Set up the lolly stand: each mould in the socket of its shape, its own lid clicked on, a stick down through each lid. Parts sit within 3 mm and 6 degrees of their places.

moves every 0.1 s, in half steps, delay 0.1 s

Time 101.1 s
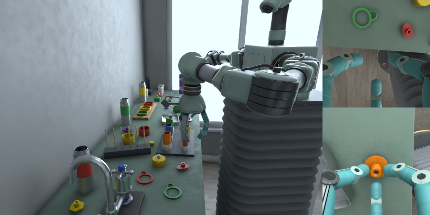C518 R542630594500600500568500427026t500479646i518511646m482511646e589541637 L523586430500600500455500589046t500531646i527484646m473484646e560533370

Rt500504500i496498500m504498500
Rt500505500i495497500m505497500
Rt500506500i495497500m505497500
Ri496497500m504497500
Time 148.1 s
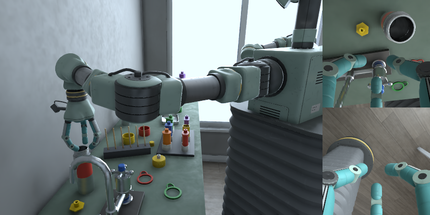C518 R615586554500600499599500517031t500476647i520512646m480512646e684512554 L434585409501600500476500597036t500526647i522487647m477487646e487533363

L462604453499478502500
L479618470499476502500
L492624488499476502500
L498618494501478502500
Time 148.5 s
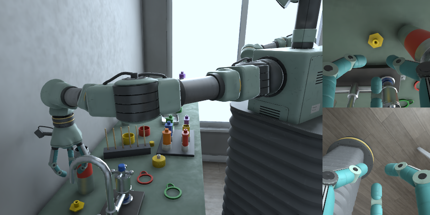C518 R615586554501600499599500517031t500476647i520512646m480512646e684512554 L427603401500600500463501593036t500526647i522487647m477487646e487534364

L502600499501482502500
L502574499501486502500
L504542499
L504518499
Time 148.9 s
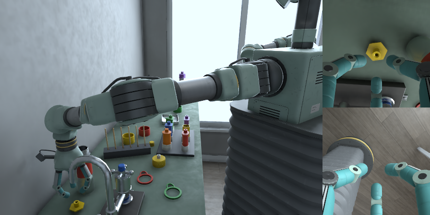C518 R615586554501600499599500517031t500476647i520512646m480512646e684512554 L427620401500600499454501589036t500526647i522487647m477487646e485536367

hold
hold
hold
L502522499502500499500t500497499i497501499m501500500
L502544499t500494498i493504497m506503498
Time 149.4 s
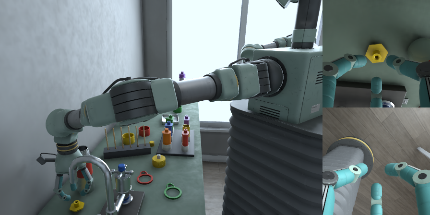C518 R615586554500600499599500517031t500476647i520512646m480512646e684512554 L427621401500600500453500588036t500526647i522487647m477487646e484537368

L502556499t500495500i496502500m504502501
L502550501t500496501i497502501m503502501
L502532499t500497501m502501501
Lt500495500i497502500m504502500
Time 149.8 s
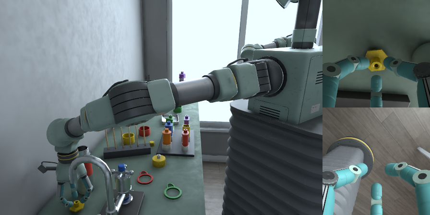C518 R615586554501600499599500517031t500476647i520512646m480512646e684512554 L427630401500600500453500588026t500521646i518490646m481489647e483539371

Lt500494500i496503500m505503500
Lt500495500i496503500
Lt500495500i496502500m505503500
Lt500495500i495502500m505503500
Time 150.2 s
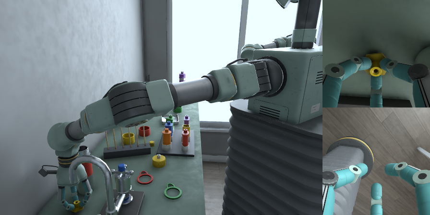C518 R615586554501600499599500517031t500476647i520512646m480512646e684512554 L427632401500600500453500588016t500515647i515492647m485491647e482539372

Lt500498499i498501499m502501499
Lt500496497i494503496m506504496
L502484499t500493496i490506494m510506494
L502460501t500492496m511506494
L502424501500502500500
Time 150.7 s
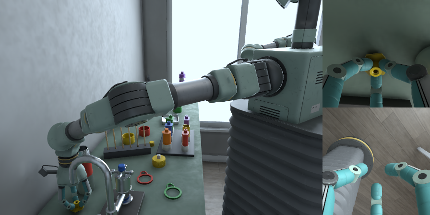C518 R615586554501600499599500517031t500476647i520512646m480512646e684512554 L427632401500600500453500588013t500513646i513493646m487492647e482539372

L504392501500504500500i491504496
L504370499
L506358500500504500500
L513358511500504500500
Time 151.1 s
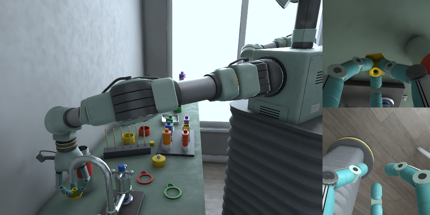C518 R615586554501600499599500517031t500476647i520512646m480512646e684512554 L427616401500600500454500589012t500513646i513493646m487492647e485536367

L526362526500504500500
L545380548500504500500
L563404570500504500500
L581432589500506500500
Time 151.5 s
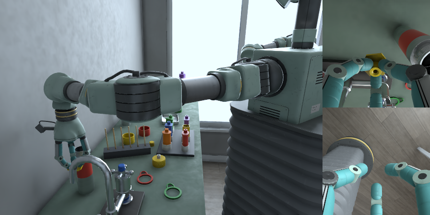C518 R615586554501600499599500517031t500476647i520512646m480512646e684512554 L430594405500600501457499590012t500512646i513493646m487492647e487533363

L591460601
L596480606499504498500
L596490606499504498500
L596494606499504498500
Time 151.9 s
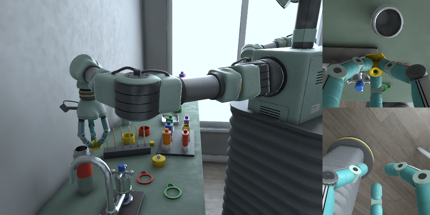C518 R615586554501600499599500517031t500476647i520512646m480512646e684512554 L444585421499600500459499591012t500512646i513493646m487492647e486532364

L597494608500506500500
L599496607m510507494
Re498500501 L599496607502504499500e465506576
L599494607501504498500
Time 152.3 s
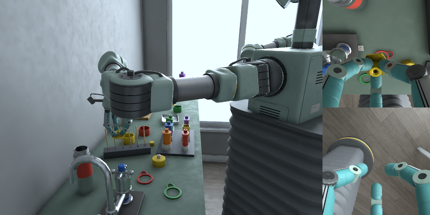C518 R615586554501600499599500517031t500476647i520512646m480512646e684512554 L460585439499600500462500592012t500512646i513493646m487492647e482534373

L597492608502506499500
L597494608500506500500
L596496606
L597496608500504500500
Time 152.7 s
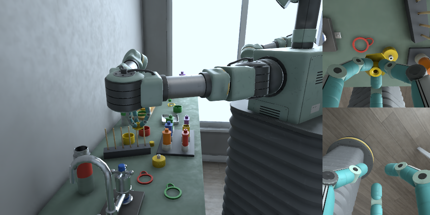C518 R615586554501600499599500517031t500476647i520512646m480512646e684512554 L476584458499600500464500593012t500513646i513493646m487492646e476535388

L597494608501504498500
L599494607501506498500
L598494605
L596496606500504500500
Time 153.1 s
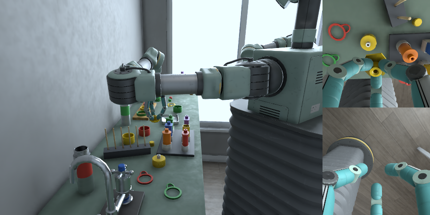C518 R615586554501600499599500517031t500476647i520512646m480512646e684512554 L492584476500600500467500594012t500513646i513493646m487492646e473536410

L596494606500504500500
L597496608500506500500
L596498606
L594510605502504499500
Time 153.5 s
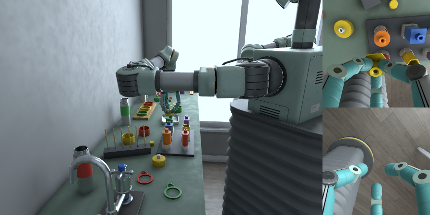C518 R615586554501600499599500517031t500476647i520512646m480512646e684512554 L509583495500600500469500595012t500513646i513493646m487492646e476537434

L590530599502504499500
L580558586502504499500
L562586566502506499500
L541596543
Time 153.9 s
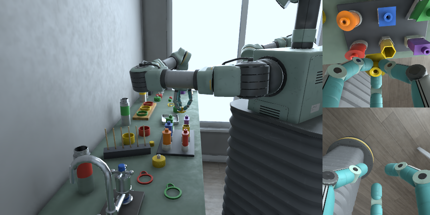C518 R615586554500600499599500517031t500476647i520512646m480512646e684512554 L524588512500600500472500596012t500513646i513493646m487492646e484540455

L521588523
L508562508502502501500
L502532499
hold
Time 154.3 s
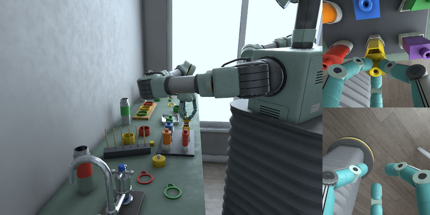C518 R615586554500600499599500517031t500476647i520512646m480512646e684512554 L529603518500600500474500597012t500513646i513493646m487492646e489550461

L501500498500500500500
hold
L499498498
L499500496
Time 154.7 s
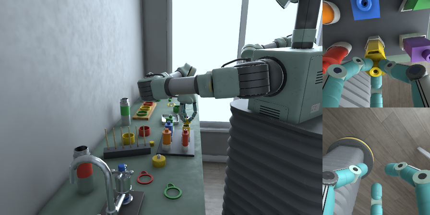C518 R615586554500600499599500517031t500476647i520512646m480512646e684512554 L529605518500600500474500597012t500513646i513493646m487492646e489551461

L498508494
L498518492499500498500
L498522494
L498524494
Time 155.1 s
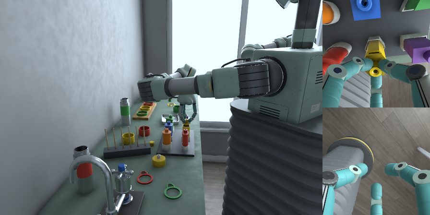C518 R615586554500600499599500517031t500476647i520512646m480512646e684512554 L529606518500600500474500597012t500513646i513493646m487492646e489552460

L499522496e506526498
L499524498e505526496
L499524498
L499528498
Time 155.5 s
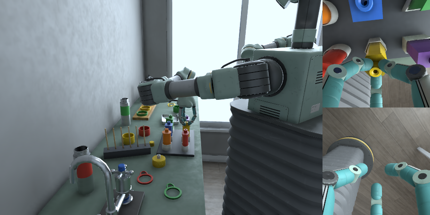C518 R615586554500600499599500517031t500476647i520512646m480512646e684512554 L529609518501600500474500597012t500512646i513493646m487492646e489555460

L501528498
hold
hold
L501514496
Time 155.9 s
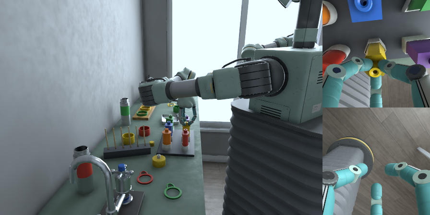C518 R615586554500600499599500517031t500476647i520512646m480512646e684512554 L529610518500600501474499597012t500512646i513493646m487492646e489555460

L501504496t500495498i493504497m507505497
L501500496t500498499i498501499m503502499
L501498496t500501500i501500500m499500500
Lt500502500i502499500m498499500
